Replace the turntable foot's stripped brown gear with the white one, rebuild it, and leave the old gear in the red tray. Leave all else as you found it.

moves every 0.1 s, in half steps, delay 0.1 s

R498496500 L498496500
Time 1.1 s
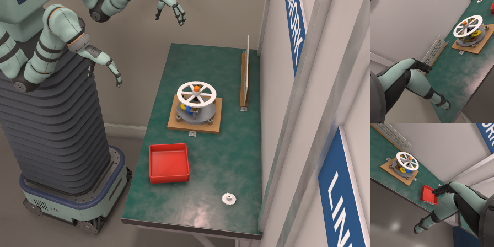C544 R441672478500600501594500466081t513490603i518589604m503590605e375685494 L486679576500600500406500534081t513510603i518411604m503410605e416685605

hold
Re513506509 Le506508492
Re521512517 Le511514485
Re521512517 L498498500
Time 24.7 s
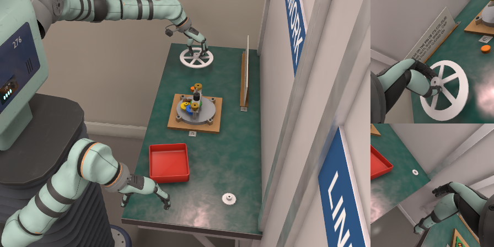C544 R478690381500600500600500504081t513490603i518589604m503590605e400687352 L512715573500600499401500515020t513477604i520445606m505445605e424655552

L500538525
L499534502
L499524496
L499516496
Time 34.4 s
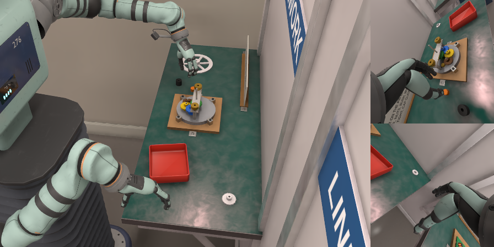C544 R478690381500600500600500503081t513490603i518589604m503590605e400687352 L503704531500600501439500579036t513485604i520437605m505436605e419652554

L529476445498528500500
L529488449500528500500
L522500457500522500500
L515510469500516498500
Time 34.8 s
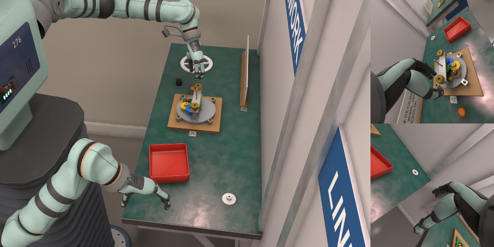C544 R478690381500600500600500504081t513490603i518589604m503590605e400687352 L510699520500600500458500591036t513485604i520437605m505436605e431651551

L506522484500508498500
L499532494
L498528499
L498520499
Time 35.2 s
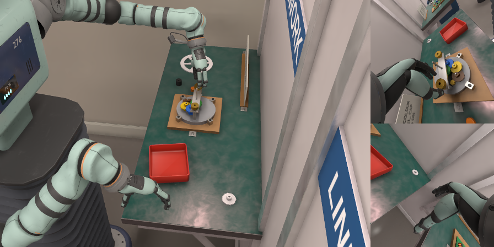C544 R478690381500600500600500504081t513490603i518589604m503590605e400687352 L513704515500600500465500594036t513485604i520437605m505436605e435655547

L498510499
hold
hold
hold
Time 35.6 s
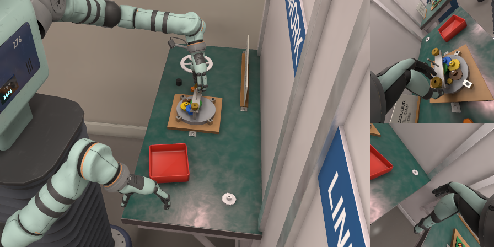C544 R478690381500600500600500504081t513490603i518589604m503590605e400687352 L513708515501600500465500594036t513485604i520437605m505436605e435656546

hold
Lt500494500i500505500m500505500
hold
Li500505500
Lt500496500i500506500m500505500
Lt500496500i500505500m500504500
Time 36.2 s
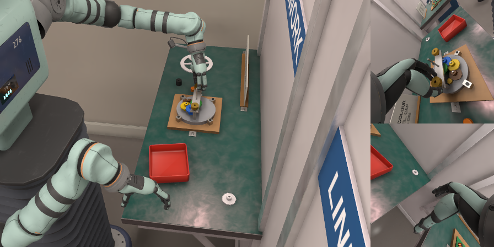C544 R478690381500600500600500504081t513490603i518589604m503590605e400687352 L513708515501600500465500594026t513480604i520441605m505441605e435656546

Lt500496500i500506500m500504500
L498496500500494500500t499500500i499502500m501500500
L498496500500486500500t501491497i499506498m500504498
L498496500500472500500t502481493i498510496m500508496
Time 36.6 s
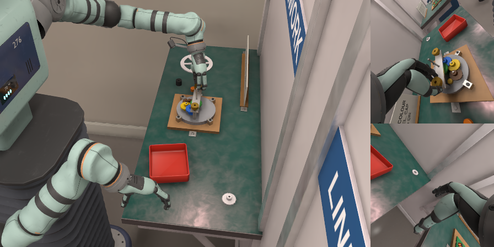C544 R478690381500600500600500504081t513490603i518589604m503590605e400687352 L513707515500600500462500592022t513478605i520444606m505443605e434656546

L496496501500458500500t503475490i498514495m499512495
L496496501500452500500t502477491
L496496501500446500500i498515495e466506511
L496496499500426500500
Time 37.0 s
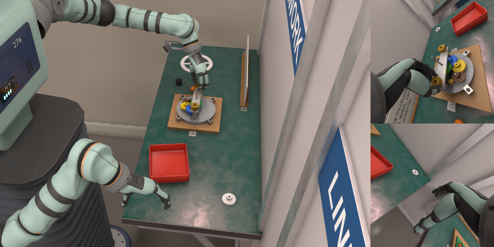C544 R478690381500600500600500504081t513490603i518589604m503590605e400687352 L513708516500600500438500579018t513475604i521444605m505445604e429656548

L496496499500406500500e461518500
L497496497500398498500t503478492
L499496496500396498500
L499496496500396500500e502574434
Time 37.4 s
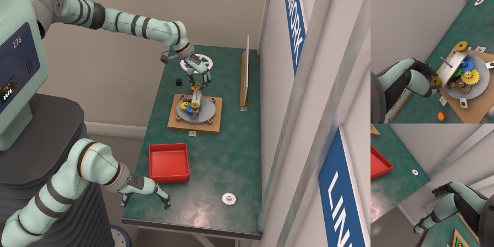C544 R478690381500600500600500503081t513490603i518589604m503590605e400687352 L512708515500600500401500515018t512475604i521445605m505445604e421664545

L501496496502402500500
L501496496502438500500
L500496498502478500500
Lt505476491i497513496
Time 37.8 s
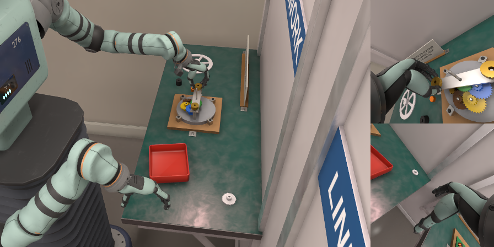C544 R478690381500600500600500504081t513490603i518589604m503590605e400687352 L512708515500600500409500459018t511476604i521446605m505446604e423675534

hold
Lt504481494i498510497m500507497
L500496498500500500500t501494498i499504499m500502499
Lt499500500i501500500m500499500
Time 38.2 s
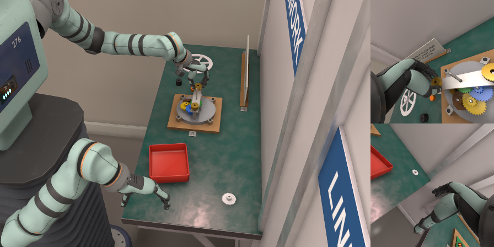C544 R478690381500600500600500504081t513490603i518589604m503590605e400687352 L512708515500600500409500458018t512477604i521445605m505446604e423675534

L507498502t499501500i500499500m500499500
L516500504t500501500i500498500m500498500
L520500497t500500499i500497500m500497500
L524500490t501499499i500494500m500495500
